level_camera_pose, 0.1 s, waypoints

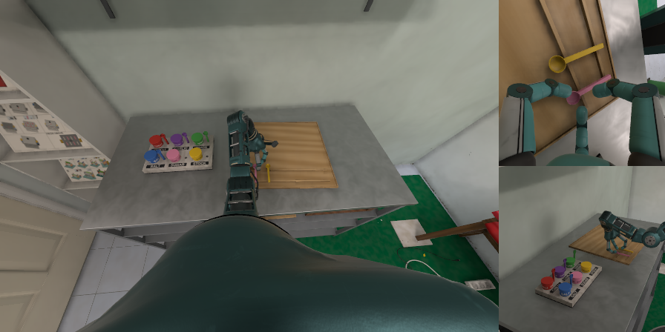R 32 654 414, 10 88 -46, -76 -24 -61, 36, tips 0 -26 137, 23 13 136, -23 13 136. Base. Camera 689, 0 84 54, 100 0 0
R508663354510588454424476439036t500500500i500500500m500500500 B500500500

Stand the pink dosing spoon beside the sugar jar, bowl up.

R508666354511588454425477438036t500502500i499499500
